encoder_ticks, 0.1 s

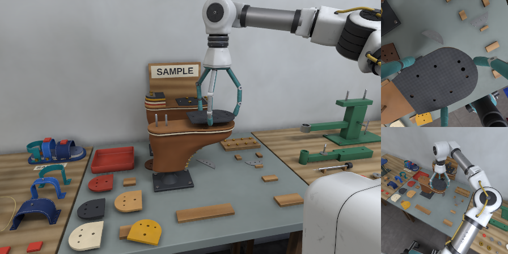R joints 130 22 -104 70 -64 97 24, 623 -41 231, 0 0 -100, -93 -38 0, 119, tips 0 -66 200, 56 32 200, -58 33 200. Torso joints 212. Base. Camera -33 283 485, 87 -32 -38, -34 -94 0
3522,2297,861,2844,1315,3147,2322,119,0,-66,200,56,32,200,-58,33,200,212,0,0,2048

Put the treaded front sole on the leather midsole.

3521,2299,861,2848,1314,3145,2324,104,-1,-55,200,44,26,200,-44,23,201,212,0,0,2048
